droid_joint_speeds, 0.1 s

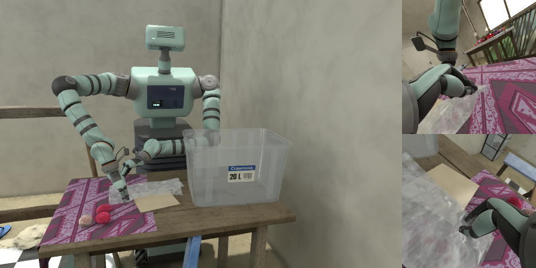R joints 100 64 -121 98 85 -17 63, 530 -210 617, -35 26 -90, 93 20 -30, 6, tips 13 26 104, 13 53 105, 5 37 63. L joints 56 6 -73 87 -5 -50 97, 431 -233 643, 15 -55 -82, -78 45 -44, 0, tips 11 -40 104, 19 -38 104, 4 -41 106. Torso joints 107. Camera 1529 -192 1109, -93 26 -24, 26 97 2

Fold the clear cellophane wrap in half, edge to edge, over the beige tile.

[0.00, 0.00, 0.00, 0.00, 0.01, 0.00, -0.01, 0.85, 0.000, 0.000, 0.000, 0.000, 0.000, 0.000, 0.000, 0.000, 0.000, -0.06, -0.04, -0.01, -0.18, -0.18, 0.18, 0.03, 1.00, 0.009, -0.046, -0.009, -0.001, 0.043, -0.007, 0.000, 0.026, 0.000, 0.000]
